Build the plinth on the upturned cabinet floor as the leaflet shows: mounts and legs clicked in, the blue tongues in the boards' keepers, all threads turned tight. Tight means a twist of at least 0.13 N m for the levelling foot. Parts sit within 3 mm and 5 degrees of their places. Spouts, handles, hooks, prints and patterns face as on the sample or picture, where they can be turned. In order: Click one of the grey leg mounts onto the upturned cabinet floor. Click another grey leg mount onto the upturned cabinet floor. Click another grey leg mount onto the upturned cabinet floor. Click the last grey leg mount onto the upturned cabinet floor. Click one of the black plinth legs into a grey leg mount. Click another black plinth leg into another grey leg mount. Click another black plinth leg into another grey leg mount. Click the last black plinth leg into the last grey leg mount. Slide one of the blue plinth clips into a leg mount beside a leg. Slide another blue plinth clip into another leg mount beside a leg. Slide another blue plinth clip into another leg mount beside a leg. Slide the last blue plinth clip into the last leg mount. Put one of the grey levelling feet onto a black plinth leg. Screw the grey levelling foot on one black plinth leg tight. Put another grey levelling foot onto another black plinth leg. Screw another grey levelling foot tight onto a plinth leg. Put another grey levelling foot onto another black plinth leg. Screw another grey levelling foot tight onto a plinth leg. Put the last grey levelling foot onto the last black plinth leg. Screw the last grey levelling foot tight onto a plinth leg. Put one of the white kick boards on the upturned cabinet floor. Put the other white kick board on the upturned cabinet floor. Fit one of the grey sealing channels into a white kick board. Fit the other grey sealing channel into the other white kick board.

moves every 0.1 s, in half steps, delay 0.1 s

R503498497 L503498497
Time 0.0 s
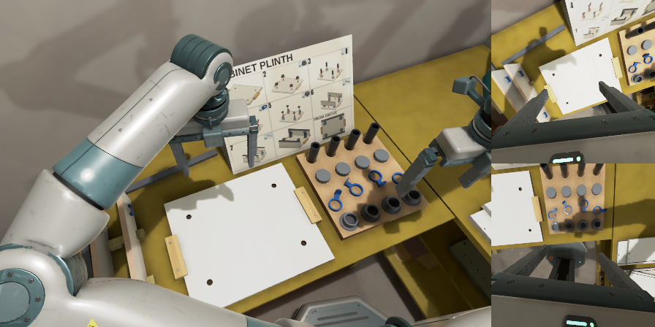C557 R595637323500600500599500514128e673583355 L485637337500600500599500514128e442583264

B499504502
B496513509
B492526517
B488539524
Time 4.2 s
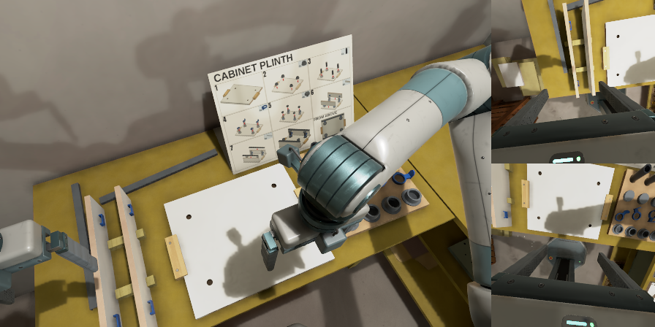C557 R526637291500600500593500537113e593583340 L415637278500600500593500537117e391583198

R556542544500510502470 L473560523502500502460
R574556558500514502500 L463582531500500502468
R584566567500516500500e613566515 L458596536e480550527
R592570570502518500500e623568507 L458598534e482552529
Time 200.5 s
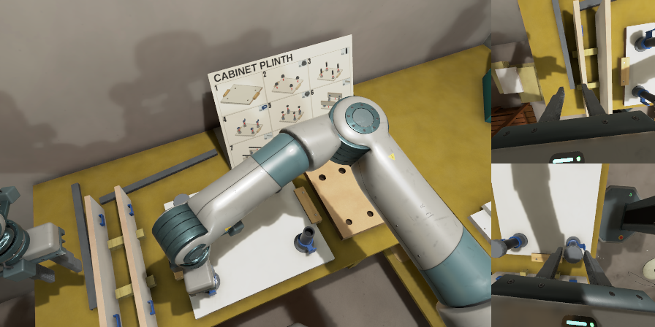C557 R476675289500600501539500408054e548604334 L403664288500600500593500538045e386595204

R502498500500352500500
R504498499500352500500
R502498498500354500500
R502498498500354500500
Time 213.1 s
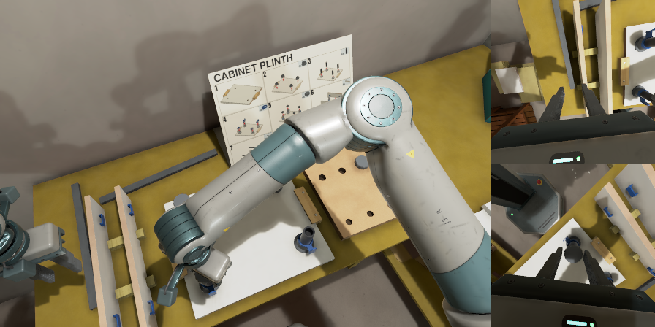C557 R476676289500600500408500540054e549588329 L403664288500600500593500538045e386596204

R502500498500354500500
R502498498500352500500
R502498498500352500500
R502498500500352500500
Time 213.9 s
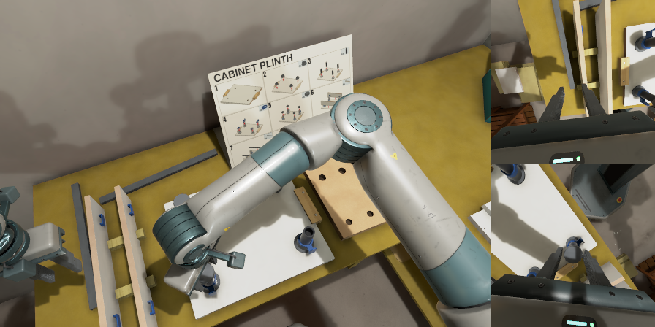C557 R476676289501600500468500405054e548602333 L403664288500600500593500538045e386596204

R502498498500352500500
R502498498500354500500e495524503
R502498498500352500500
R504498499500352500500
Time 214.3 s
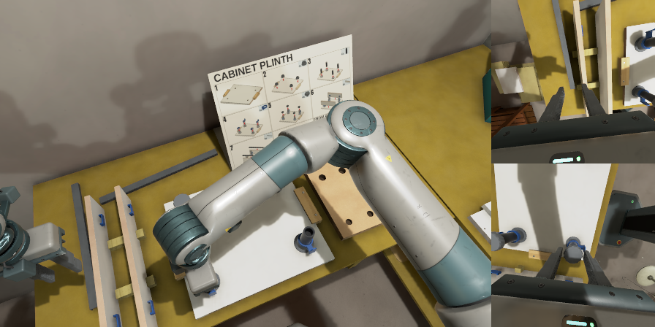C557 R476676289500600500548500413054e548607335 L403664288500600500593500538045e386596204

R502500498500352500500
R502498500500354500500
R502498498500354500500
R502498498500352500500
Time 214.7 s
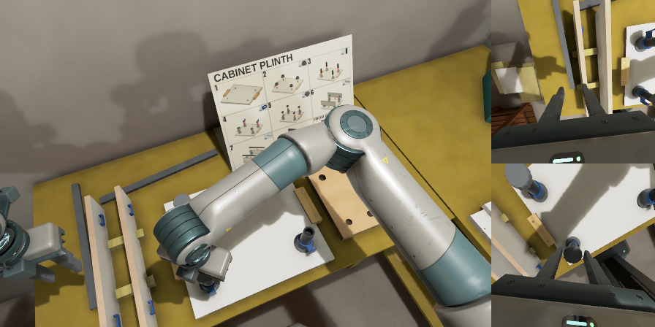C557 R476676289500600500597500477054e547611335 L403664288500600500593500538045e386596204

R502498498500352500500
R502498498500352500500
R502500498500352500500
R502498498500378500500
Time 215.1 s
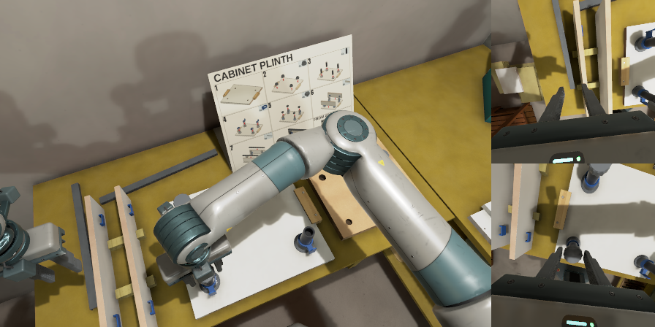C557 R476677289500600500576500565054e547616336 L403664288500600500593500538045e386596204

R502498498500422500500
hold
hold
R502498498502496500495
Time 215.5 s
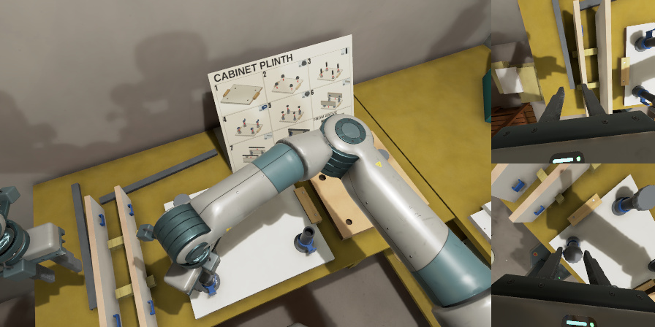C557 R476676289500600500542500591054e547617336 L403664288500600500593500538045e386596204

hold
R502498498500500500495
hold
R504498499500500500495
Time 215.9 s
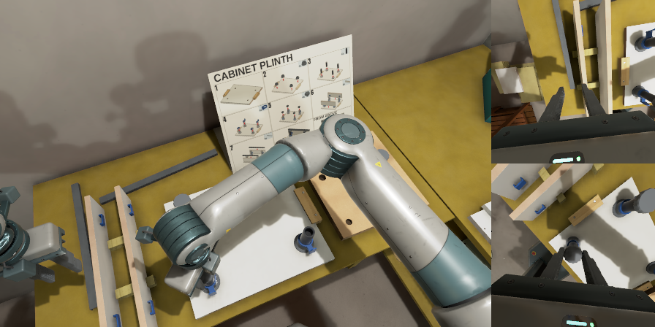C557 R476676289500600500540500592045e546617336 L403664288500600500593500538045e386596204

hold
R502498498500526500495
R502500498500570500500
R502500498500610500500
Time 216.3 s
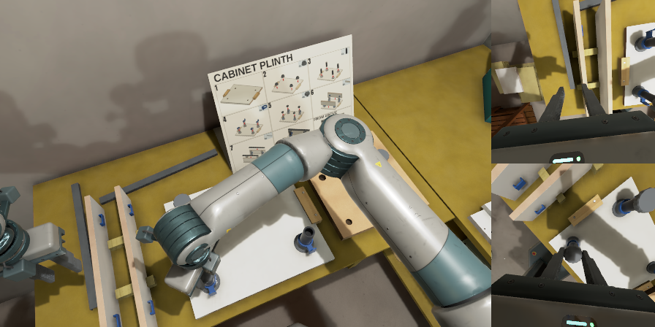C557 R476676289500600500547500588044e546617336 L403664288500600500593500538045e386596204

R502500498500634500500
R504500501500642500500e502478498
R504500501500646500500
R504500501500648500500
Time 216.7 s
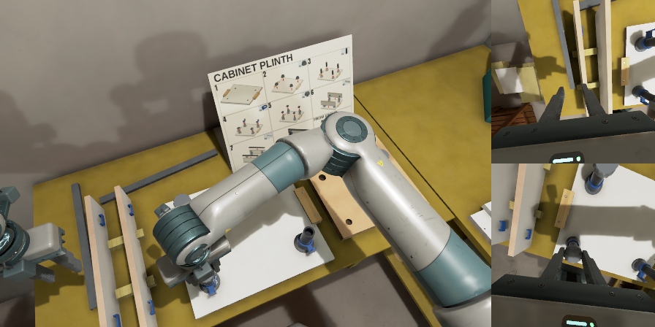C557 R476677289500600500590500544044e547615336 L403664288500600500593500538045e386596204

R504500499500648500500
R504500499500648500500
R504500499500648500500
R504498499500648500500
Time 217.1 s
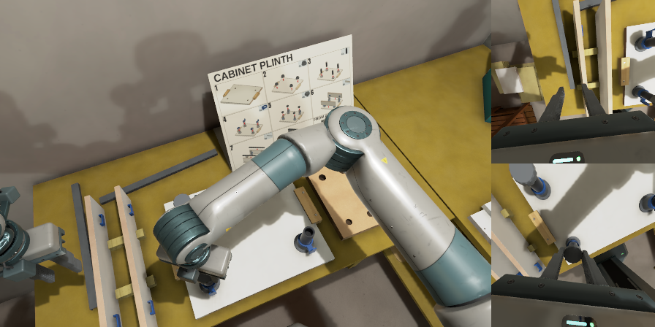C557 R476677289500600500593500463044e547611335 L403664288500600500593500538045e386595204

R504498499500648500500
R504498499500648500500
R504498499500648500500e500468492
R504498499500646500500
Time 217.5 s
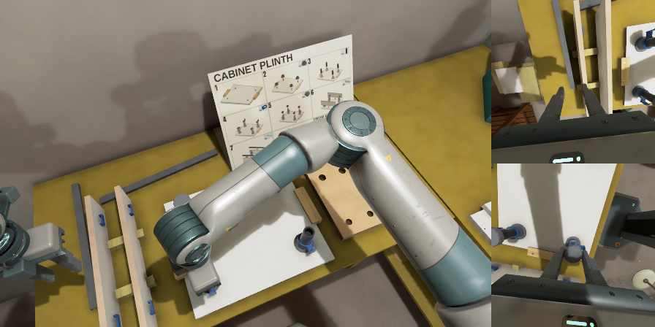C557 R476677289500600500535500406044e548607335 L403664288500600500593500538045e386595204

R504498499500646500500
R504498499500648500500
R504498499500648500500
R504498499500648498500
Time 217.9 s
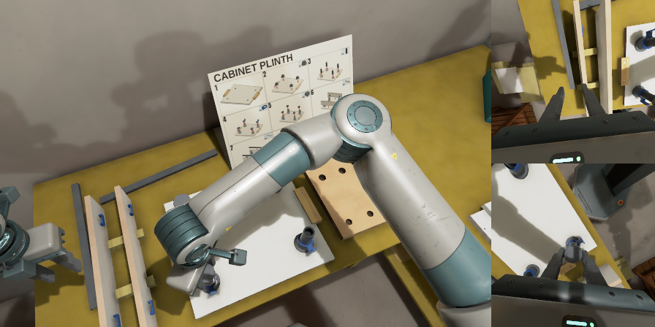C557 R476677289500600500454500411044e548601334 L403664288500600500593500538045e386595204

R504498499500648498500
R504498499500648500500
R502498500502652500500
R502498502500656500500e496452479
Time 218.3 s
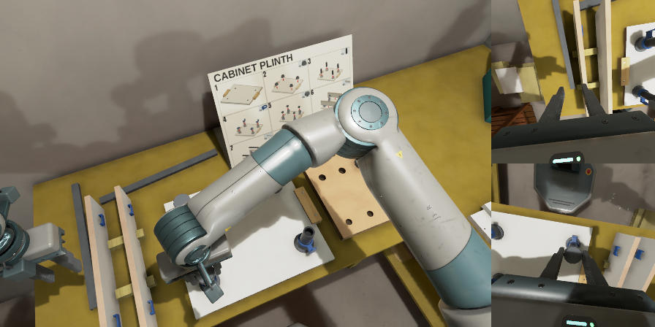C557 R476677289500600500405500470046e548596332 L403664288500600500593500538045e386595204

R504500503500656500500
R504500503500632500500
R504498501500588500504
R504498501500544500504
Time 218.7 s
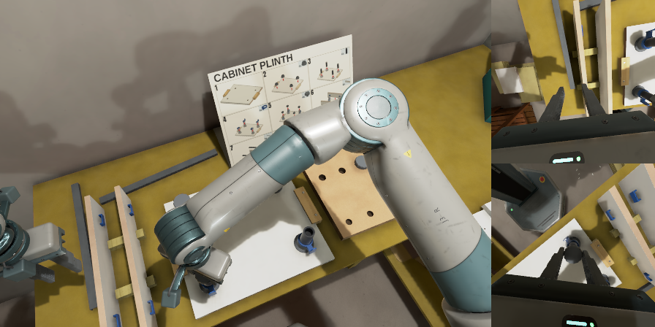C557 R476677289500600500416500554045e548587328 L403664288500600500593500538045e386595204

R504498499500522500504
hold
hold
R502498498
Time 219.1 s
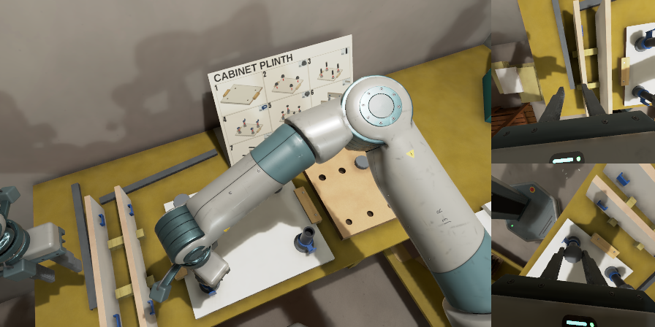C557 R476677289500600500422500563045e549587328 L403664288500600500593500538045e386595204

hold
hold
R502498498500506500516
hold
hold
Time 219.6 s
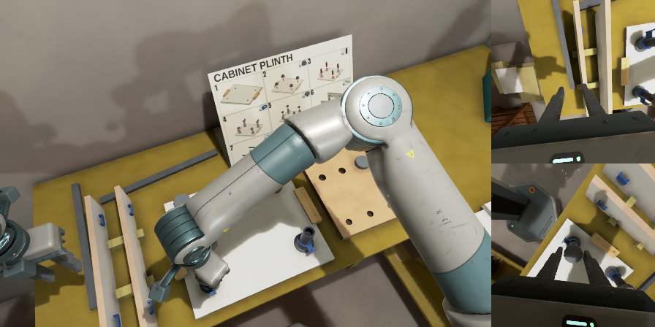C557 R476677289500600500423500564061e548586328 L403664288500600500593500538045e386595204

hold
R502498498500480500500
R502498498500440500500
R502498498500404500500
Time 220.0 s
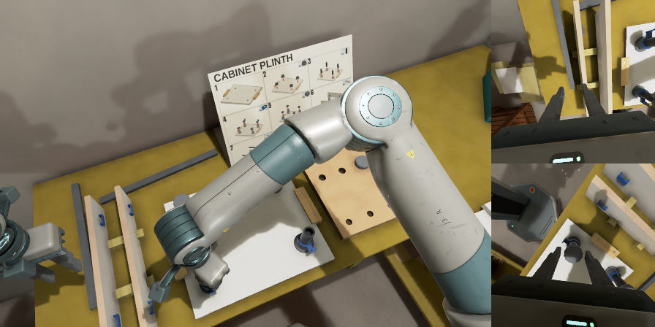C557 R476677289500600500420500560061e548587328 L403664288500600500593500538045e386595204

R502500500500382500500
R502498498500374500500
R504500499500370500500
R502498498500370500500
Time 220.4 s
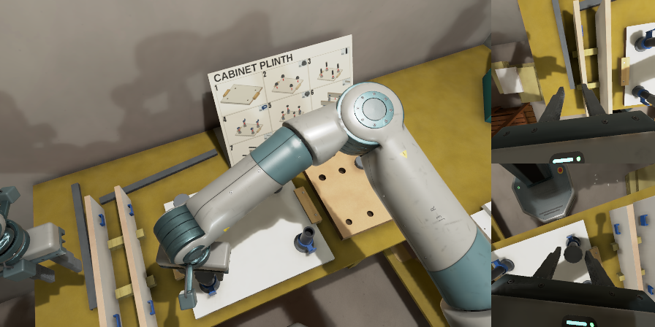C557 R476677289500600500400500500061e548592330 L403664288500600500593500538045e386595204

R502498498500370500500
R502490498500392500500
R502478498500430500500
R509466506500462502500
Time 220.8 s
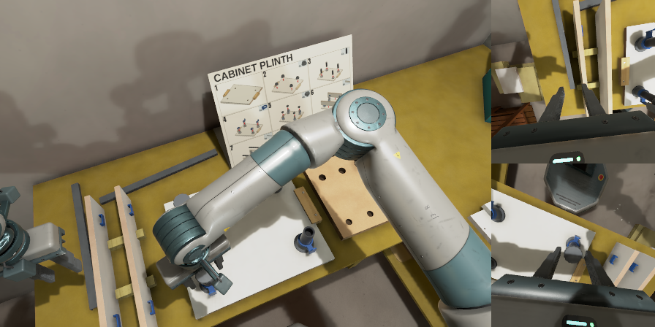C557 R476676289501600500422500437061e548598332 L403664288500600500593500538045e386595204

R523458515500476502500
R545460530500472500500
R566470546500464500500
R581482560500456500500
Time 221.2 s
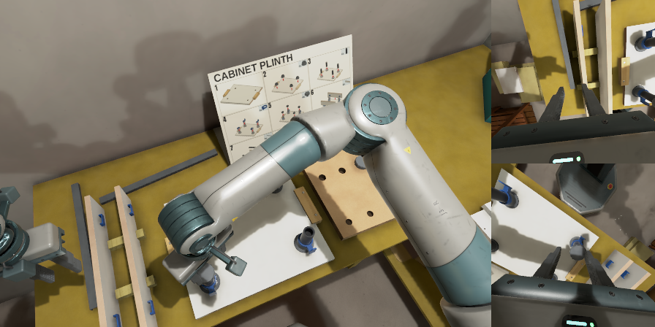C557 R480670292500600500435500424061e552596334 L403664288500600500593500538045e386595204

R590494568500452500500
R594502569500450500500
R594506569500450498500
R594508569500450498500
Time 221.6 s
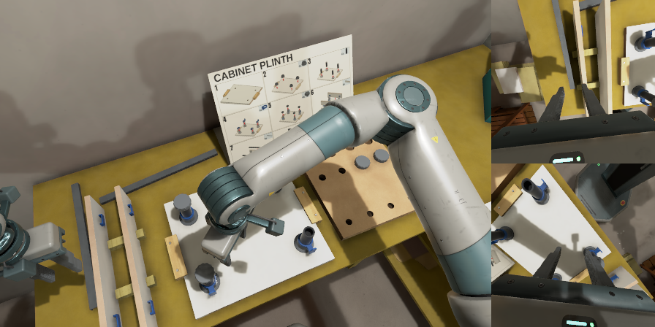C557 R494670303500600500457500410061e568598341 L403664288500600500593500538045e386595204

R594508569500448498500
R596510569500448500500
R596512569500448500500e612530519
R594510569500450500500e610526513
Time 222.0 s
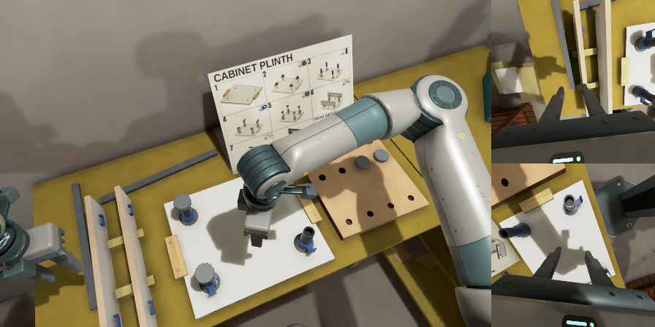C557 R511671316500600500489500401061e590605347 L403664288500600500593500538045e386596204

R594510569500450498500e607526508
R594510569500450498500e605528504
R594510569500448498500e606530500
R594510569502448500500e606528493
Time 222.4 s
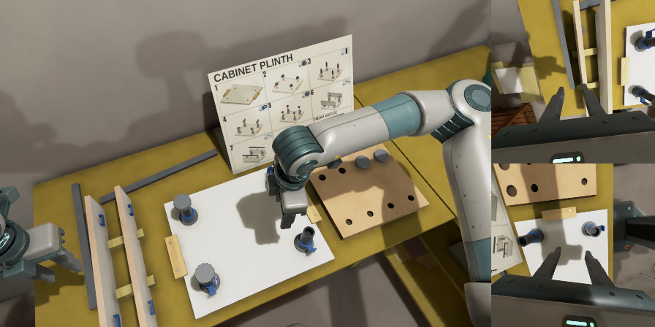C557 R524673326500600500514500401061e604608348 L403664288500600500593500538045e386596204

R594512569502448500500
R594512569500450500500
R594510569500450498500
R594510571500450498500
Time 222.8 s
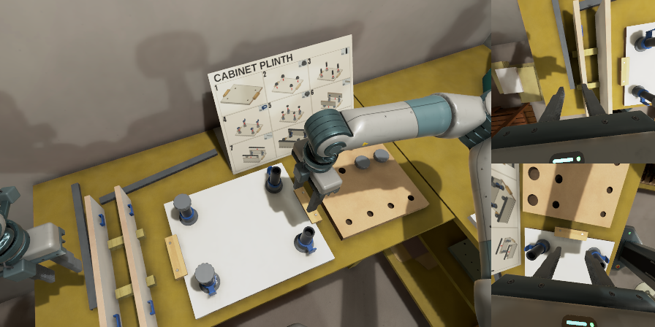C557 R539675338500600500542500409061e622613347 L403664288500600500593500538045e386596204

R594510569500448498500
R596512569500448500500
R594510569500448500500e582516470
R594510569502450500500
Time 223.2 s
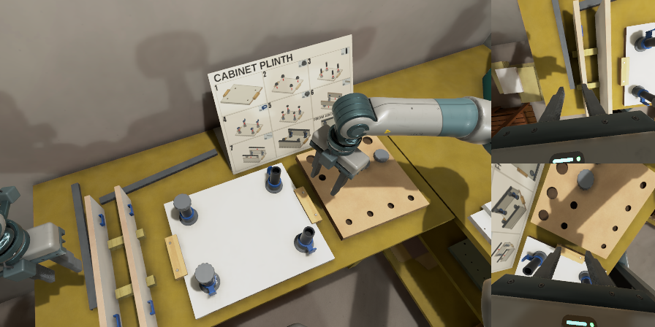C557 R554677350500600500566500425061e637617343 L403664288500600500593500538045e386596204

R594510569502450500500
R594512569502448498500
R594512569500448498500
R594514571500448498500
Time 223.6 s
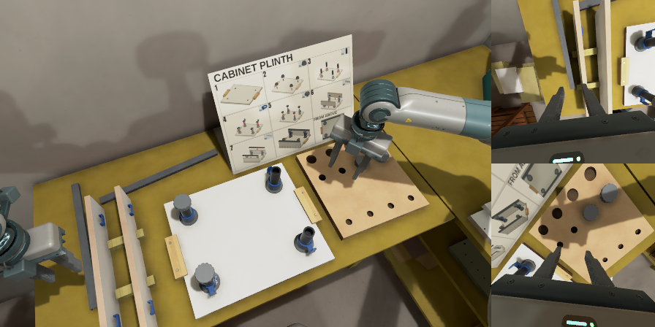C557 R569679361500600500585500447061e649620338 L403664288500600500593500538045e386596204

R592516570500448500500
R587524565502452500500
R578532557502460500500e535516479
R560538543502470498500e524510485
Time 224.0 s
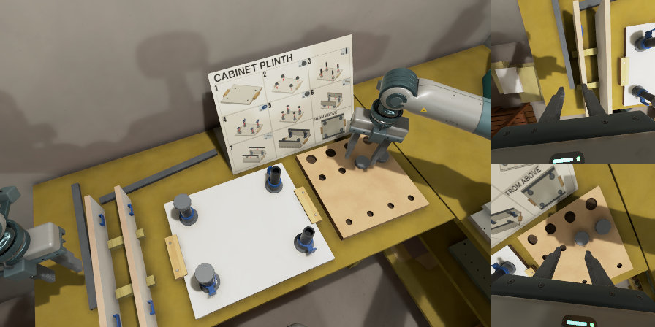C557 R584682373499600500596500473061e658623333 L403664288500600500593500538045e386596204

R538540524e512508492
R518532510e505510497
R505518503e500508500
hold
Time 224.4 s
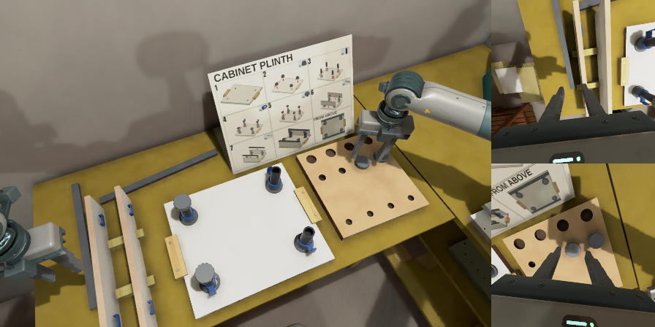C557 R590689377500600500599500483061e661625331 L403664288500600500593500538045e386596204

R500500498
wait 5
R498498498
hold
hold
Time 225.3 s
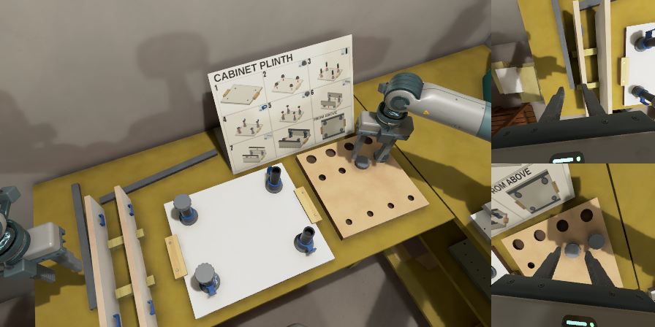C557 R590689377500600500599500483061e661625331 L403664288500600500593500538045e386596204

hold
R500506498
R500516498
R500528498
R500536498
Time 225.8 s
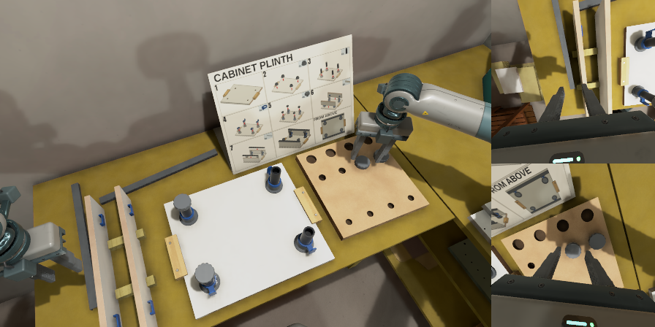C557 R589691377500600500599500483061e661626331 L403664288500600500593500538045e386596204

R500534498
R502528498
R500516498
hold
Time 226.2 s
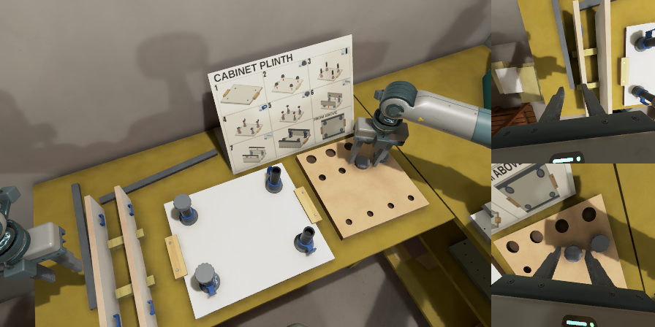C557 R589696377500600500599500483061e661628331 L403664288500600500593500538045e386596204

R500500498
R500498498500500500460
R500498498500500500460
R500498498500500500460
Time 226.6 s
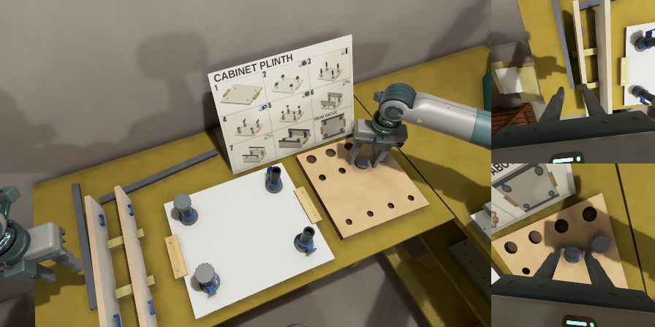C557 R589697377500600500599500483046e661628331 L403664288500600500593500538045e386596204

R500498498500500500490
R500498498500500500490
R502498498500500500490
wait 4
R500486498
R498472498
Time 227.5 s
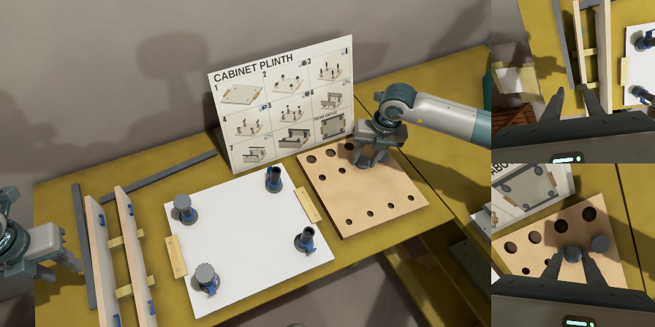C557 R590697377500600500599500483045e661628331 L403664288500600500593500538045e386596204

R491454496500492502500
R477444493500482500500
R460442488500470500500
R442446482500460500500
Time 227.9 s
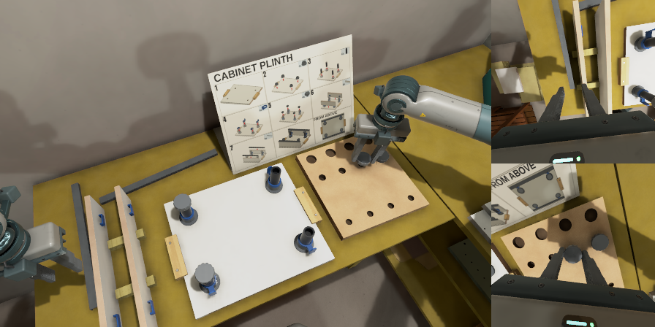C557 R588690376500600500599500488045e661626331 L403664288500600500593500538045e386596204

R431452479500454500500
R425460478500452500500
R423464478500450500500
R421466477500450500500e438480532
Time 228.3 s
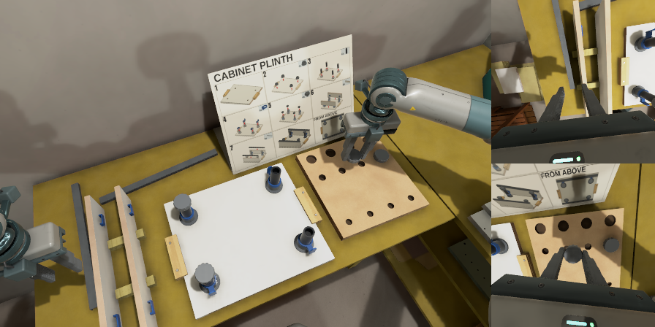C557 R576683374500600500599500514045e654623335 L403664288500600500593500538045e386596204

R419468477500450500500e439480530
R419470477500452502500e435480529
R419474477500452502500
R419472477500452502500
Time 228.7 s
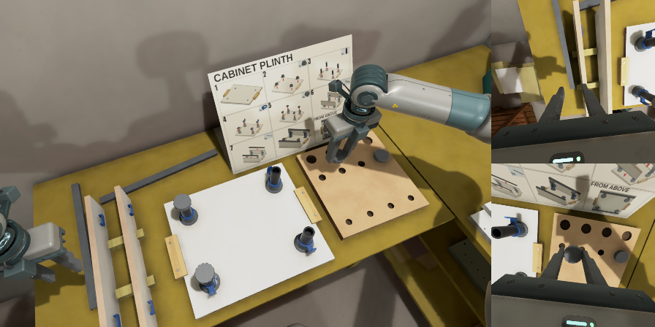C557 R561677370500600500590500544045e641619341 L403664288500600500593500538045e386596204

R419472477500450500500
R419472477500450500500
R421472477500450500500
R419472477500452500500
